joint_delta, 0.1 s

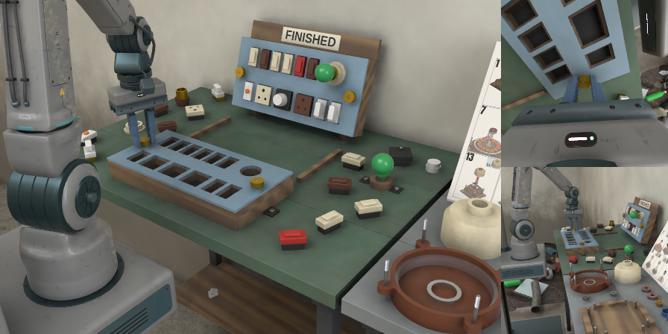R joints -22 5 6 130 -1 45 137, 365 156 61, 0 0 -100, -95 32 0, 23. Torso joints 398. Camera -324 -735 565, 67 58 -47, 64 -77 -4

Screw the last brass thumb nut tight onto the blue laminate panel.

R504501505500499500441489
